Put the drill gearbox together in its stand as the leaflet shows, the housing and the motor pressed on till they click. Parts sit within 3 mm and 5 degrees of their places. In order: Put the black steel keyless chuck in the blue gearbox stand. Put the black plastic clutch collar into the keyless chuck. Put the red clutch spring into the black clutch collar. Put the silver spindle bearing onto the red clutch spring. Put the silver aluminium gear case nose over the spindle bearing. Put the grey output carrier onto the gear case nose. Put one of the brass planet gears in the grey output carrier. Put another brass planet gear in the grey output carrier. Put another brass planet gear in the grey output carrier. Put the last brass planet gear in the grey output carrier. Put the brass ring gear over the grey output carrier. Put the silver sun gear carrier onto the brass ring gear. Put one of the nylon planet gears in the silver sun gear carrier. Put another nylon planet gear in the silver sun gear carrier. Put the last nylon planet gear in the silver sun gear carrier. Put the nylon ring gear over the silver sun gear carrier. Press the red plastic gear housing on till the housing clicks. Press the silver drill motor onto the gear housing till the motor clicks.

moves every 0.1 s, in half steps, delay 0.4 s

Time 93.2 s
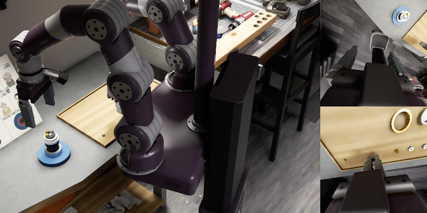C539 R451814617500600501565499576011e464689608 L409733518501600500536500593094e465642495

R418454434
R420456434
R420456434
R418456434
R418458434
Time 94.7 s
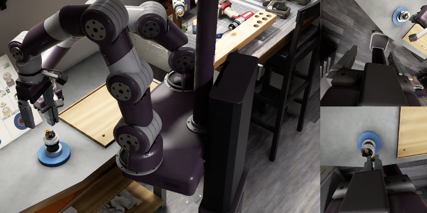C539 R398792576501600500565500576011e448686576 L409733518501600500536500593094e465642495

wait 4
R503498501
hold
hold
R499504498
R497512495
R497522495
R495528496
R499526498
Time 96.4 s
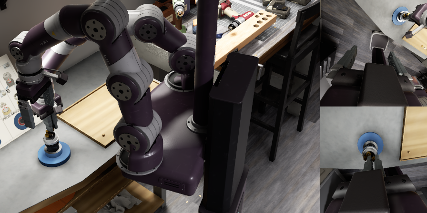C539 R396798575501600500565500576011e446691575 L409733518501600500536500593094e465642495

hold
R503498501500500500510
R503498501500500500509
hold
hold
R503494501
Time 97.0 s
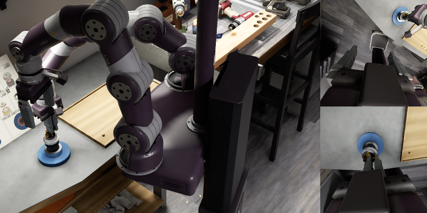C539 R396800575500600500565500576016e445692575 L409733518501600500536500593094e465642495

R505484502
R515478510501500502508
R530476523
R550486539
R569502554
R578516563
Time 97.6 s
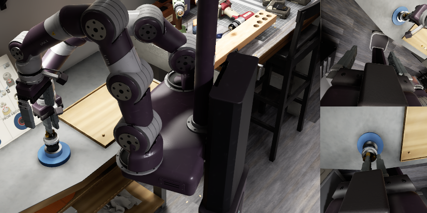C539 R397798575500600500565500576024e447690576 L409733518501600500536500593094e465642495

R583524567
R584530569
R585532568
R585532568
R584530566
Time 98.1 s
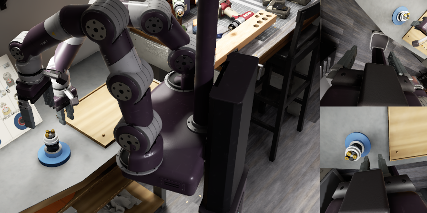C539 R412798588499600500565501576028e453683584 L409733518501600500536500593094e465642495

R584530566
R583530567
R583532567
R584532569
R584532566
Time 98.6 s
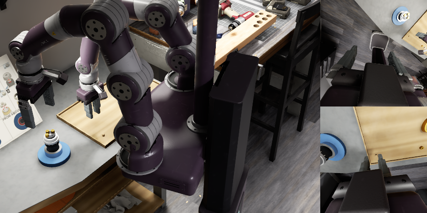C539 R434806605499600500565501576028e459684598 L409733518501600500536500593094e465642495

R583532567
R577532561
R564530552
R548524540
R530516527
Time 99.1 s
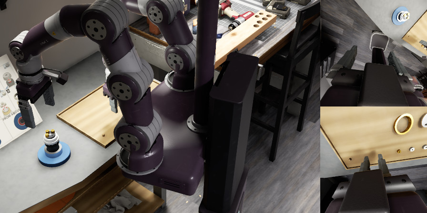C539 R456815623500600499565501576028e469690616 L409733518501600500536500593094e465642495

R516508514
R505502506
hold
hold
hold
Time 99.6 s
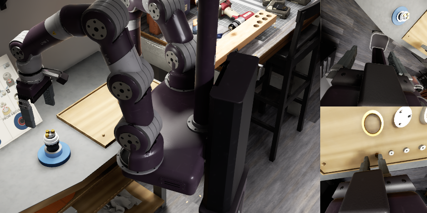C539 R469822634500600500565500576028e475695626 L409733518501600500536500593094e465642495

hold
hold
hold
R499498498
hold
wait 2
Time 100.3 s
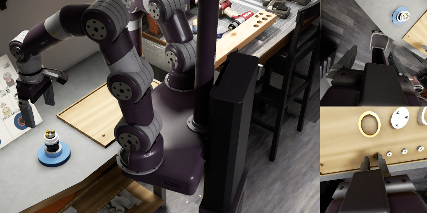C539 R469822634500600500565500576028e476695626 L409733518501600500536500593094e465642495

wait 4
R504500500
R507504501
R507512501e508514498 Le498500501
R505516502
R504514500
R504510498
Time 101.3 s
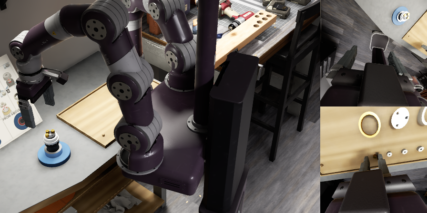C539 R470823635500600500565500576028e476696626 L409733518501600500536500593094e465642495

R502504499
hold
hold
R501498497500500500473
hold
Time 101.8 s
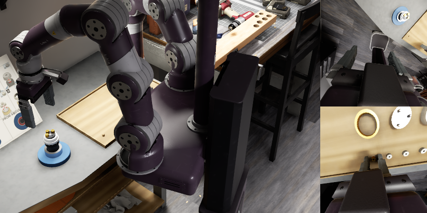C539 R470826635500600500565500576028e476699627 L409733518501600500536500593094e465642495

hold
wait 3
R501488497
R496476493
R481464481
R464456465
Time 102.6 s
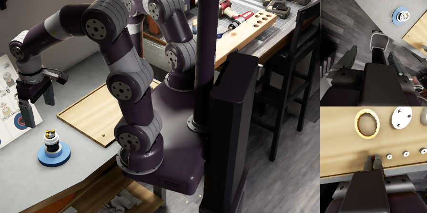C539 R470826635500600500565500576010e476699627 L409733518501600500536500593094e465642495

R445452447
R432454434499498498500
R424458429
R423460425
R423460425
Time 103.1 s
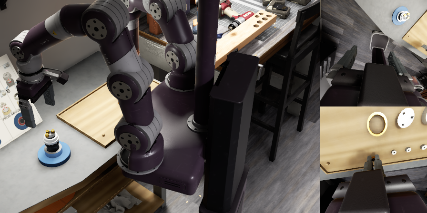C539 R463817629500600500565500576010e472691619 L409733518500600500536500593094e465642495

R423460427
R421460426
R421460426
R419460427
R421460426
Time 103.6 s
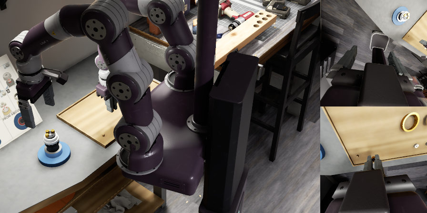C539 R442807610501600501564499576010e462683600 L409733518500600500536500593094e465642495

R421460426
R419462427
R419464427
R422470428
R428480436
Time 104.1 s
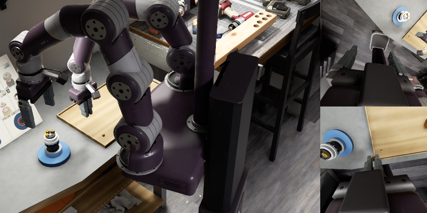C539 R421796591501600501565499576010e457679585 L409733518500600500536500593094e465642495

R439492444
R459502461
R476506476
R490504489
hold
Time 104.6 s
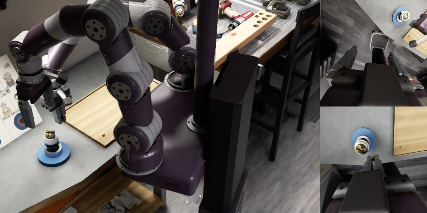C539 R402790574501600500565499576010e450683575 L409733518500600500536500593094e465642495

hold
hold
hold
hold
hold
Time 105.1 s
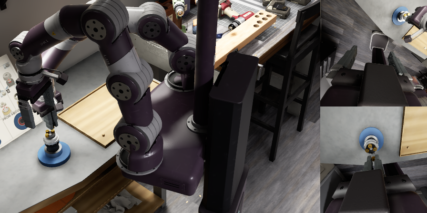C539 R398791571500600500565500576010e449685573 L409733518501600500536500593094e465642495

R504498503
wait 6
R498504496
R495512494
R495522494
R495530496
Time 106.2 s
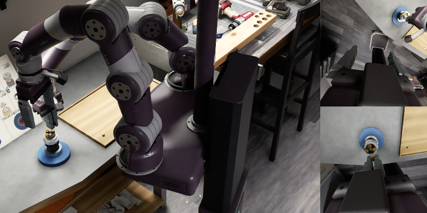C539 R398791571501600500565500576010e449685573 L409733518501600500536500593094e465642495

R499526498
R502516499
R503508501
R503508501
hold
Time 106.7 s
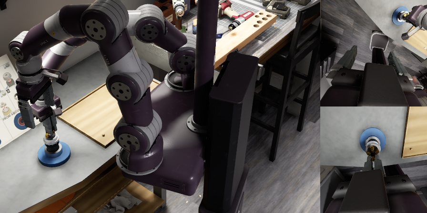C539 R397797570501600500565499576010e446691572 L409733518501600500536500593094e465642495

hold
hold
R503498501500500500510
R503498501500500500509
hold
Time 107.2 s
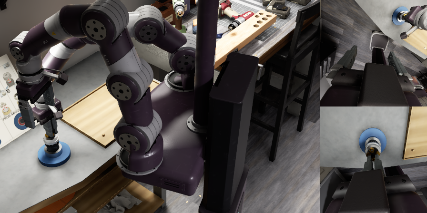C539 R397799570500600500565500576010e446692572 L409733518501600500536500593094e465642495

hold
R503494501
R505484502
R514476513501500502540
R526476532501500502540
R541486553500500500530
R553500571
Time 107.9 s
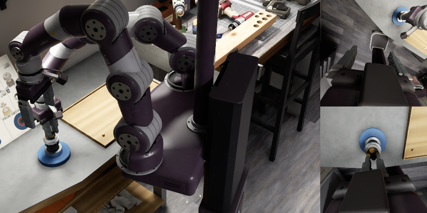C539 R397799570501600500565500576019e446691573 L409733518501600500536500593094e465642495

R562516585
R564524588
R565528590
R564528588
R566530587e523512558 Le499500503
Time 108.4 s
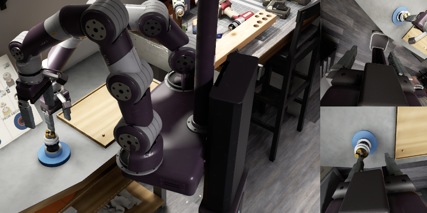C539 R406796582500600500564500576064e451684581 L409733517501600500536500593094e465642495

R567530589
R565530590
R567530589
R564530588
R564530588
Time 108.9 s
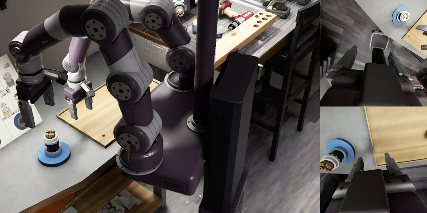C539 R423804606500600499564501576064e457686597 L409733518501600500536500593094e465642495

R564530588
R564530588
R558530580
R551528571
R539524552
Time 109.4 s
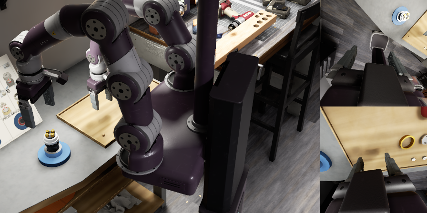C539 R440812629500600499564501576064e464691615 L409733518501600500536500593094e465642495

R527516533
R514508518
R505502506
hold
hold
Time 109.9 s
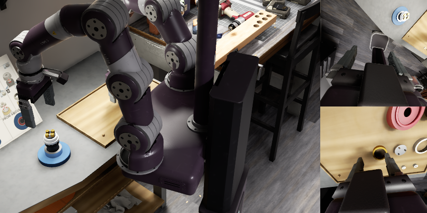C539 R453820647500600499564500576064e471698627 L409733518501600500536500593094e465642495

hold
hold
R501498497
hold
R501498497
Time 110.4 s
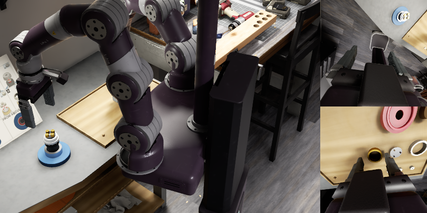C539 R454821648500600500565500576064e471698627 L409733518501600500536500593094e465642495

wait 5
R503502501
R504508503
R505518504
R504524503
R503520501
R502512499
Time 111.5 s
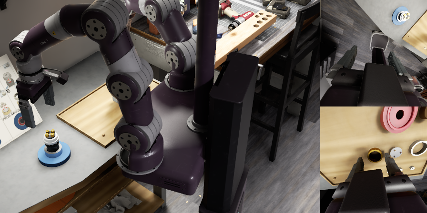C539 R454821649500600500564500576064e471699627 L409733518501600500536500593094e465642495

R502506499
hold
hold
R501496497500502500460
R501496497500502500460
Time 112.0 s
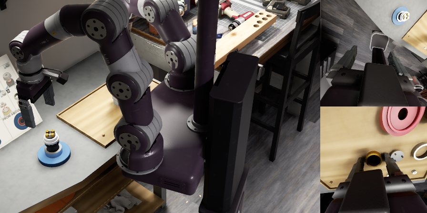C539 R454826649500600500564500576064e471704629 L409733518501600500536500593094e465642495

R501498497500500500460
R502498499500498500490
R502498499500500500490
R502498499500500500490
hold
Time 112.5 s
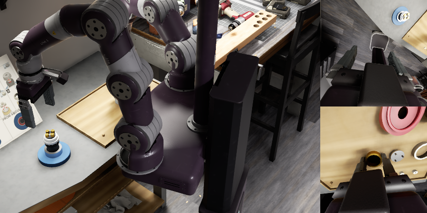C539 R454826649500600500565500576047e471704629 L409733518501600500536500593094e465642495

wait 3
R498488496
R495476491
R485462476
R471454459
R456452437
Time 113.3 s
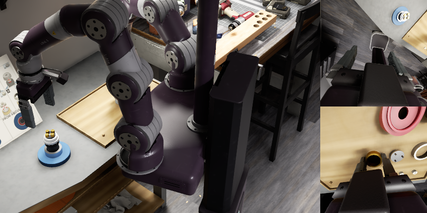C539 R455826649500600500565500576047e471703629 L409733518501600500536500593094e465642495

R444454423
R438456415
R437458414
R437460414
R437460414
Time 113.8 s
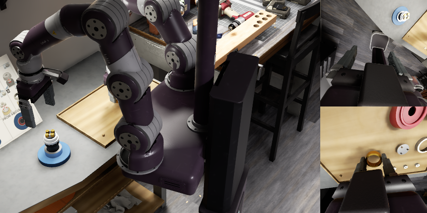C539 R447816639501600501565499576047e466693618 L409733518501600500536500593094e465642495

R437460414
R435460414
R435460414
R435460414
R437460414
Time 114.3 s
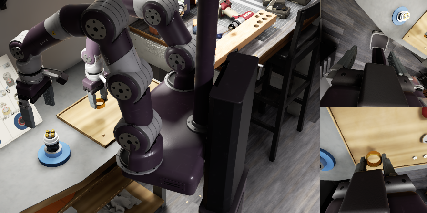C539 R430806617501600501565499576047e458685601 L409733518501600500536500593094e465642495

R437462414
R434464413
R435468414
R441480422
R450494436
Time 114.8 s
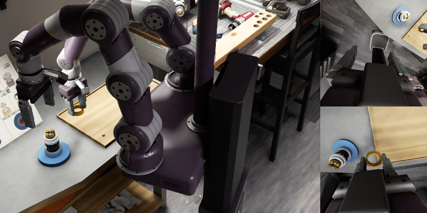C539 R412795595501600501565499576047e453682586 L409733518501600500536500593094e465642495

R467502454
R482506474
R493504488
R498500496
hold
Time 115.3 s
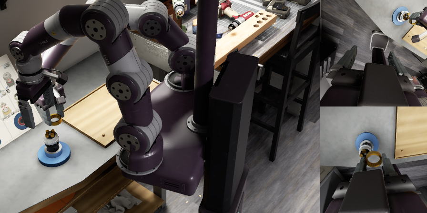C539 R397791576501600501565499576047e448686575 L409733517500600500536500593094e465642495

hold
hold
hold
R504498503
hold
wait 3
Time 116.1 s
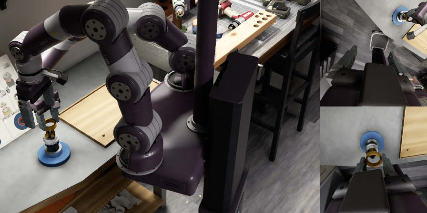C539 R395792573500600500565500576047e447688575 L409733518501600500536500593094e465642495

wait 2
R500502496
R496510493
R496522493
R497528495
R501524497
R502516499
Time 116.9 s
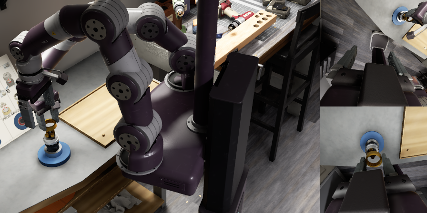C539 R395793573501600500565500576047e447689574 L409733518501600500536500593094e465642495

R503510501
R503506501
R503502501
hold
hold
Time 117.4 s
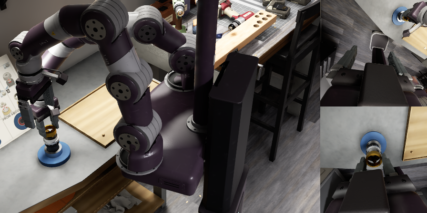C539 R394799572500600500565500576047e445693574 L409733518501600500536500593094e465642495

R503504501
R502508499
R502510499
R503510501
hold
R503500501
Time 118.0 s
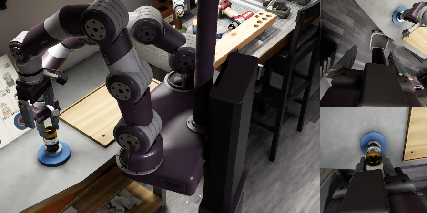C539 R394800572500600500565500576047e444694574 L409733518501600500536500593094e465642495

hold
hold
R502498499500500500510
hold
hold
hold
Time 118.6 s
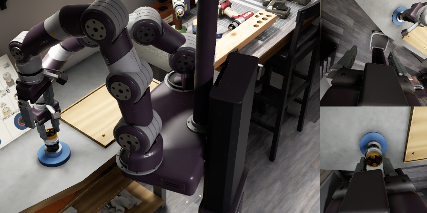C539 R394802572500600500565500576047e444695574 L409733518501600500536500593094e465642495

R503492501
R504484503
R509470509
R516454518
R529452534
R543462552
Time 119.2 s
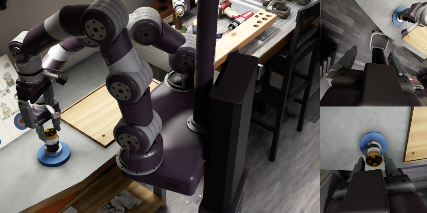C539 R394801572500600500565500576057e444694574 L409733518501600500536500593094e465642495

R557478570500500500494
R565494581
R571506587
R571516587
R570522585
